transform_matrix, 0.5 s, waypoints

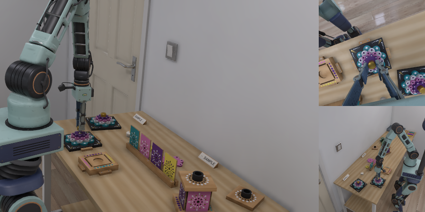R 351 205 87, 1 0 -100, 25 97 0, 27. Base. Camera -448 -1085 723, 66 67 -33, 73 -67 10
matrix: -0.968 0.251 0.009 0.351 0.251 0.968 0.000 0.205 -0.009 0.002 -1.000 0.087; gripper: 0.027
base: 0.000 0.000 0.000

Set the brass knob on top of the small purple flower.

matrix: -0.970 0.242 0.008 0.350 0.242 0.970 -0.005 0.201 -0.009 -0.003 -1.000 0.086; gripper: 0.011
